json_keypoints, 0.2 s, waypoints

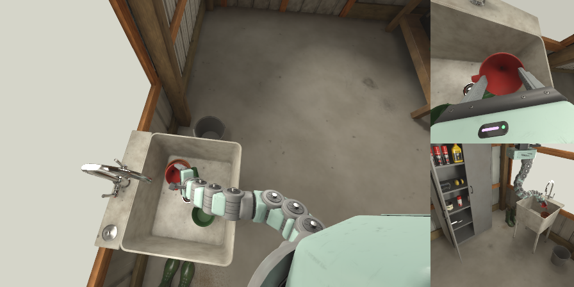R 480 -126 878, 63 -16 -76, 40 -77 49, 83. Base. Camera 244 -50 1733, 16 -33 -93, -90 -43 0
{"arm": {"points": [403.9, -106.6, 968.8, 459.3, -86.1, 852.4, 500.1, -165.5, 903.1]}, "base": [0.0, 0.0, 0.000]}

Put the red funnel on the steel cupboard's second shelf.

{"arm": {"points": [365.1, -87.2, 973.6, 435.3, -62.0, 859.3, 475.6, -158.3, 936.7]}, "base": [0.0, 0.1, 0.000]}
